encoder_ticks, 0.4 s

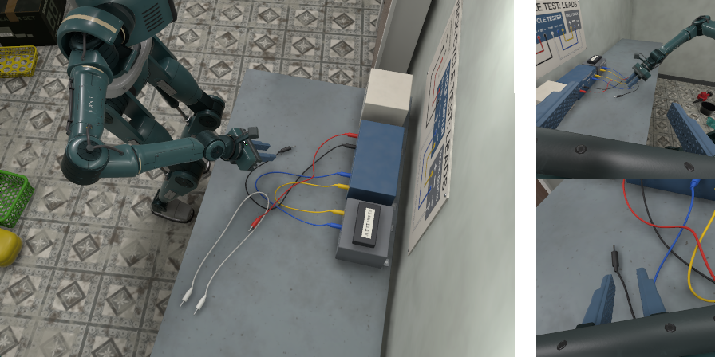R joints 96 74 -124 116 -120 16 21, 479 -252 884, 59 46 -66, 62 -78 1, 28. L joints 29 40 20 122 -66 89 -33, 372 218 1183, 26 -94 -22, -96 -22 -20, 110. Torso joints 384. Base. Camera 659 -950 2043, -12 47 -88, 97 23 -1
3139,2890,633,3372,678,2230,2290,28,2374,2498,2280,3432,1300,3064,1667,110,384,0,0,2048

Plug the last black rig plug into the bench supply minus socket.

3101,2871,667,3364,620,2238,2354,28,2374,2498,2280,3431,1300,3064,1667,110,384,0,0,2048
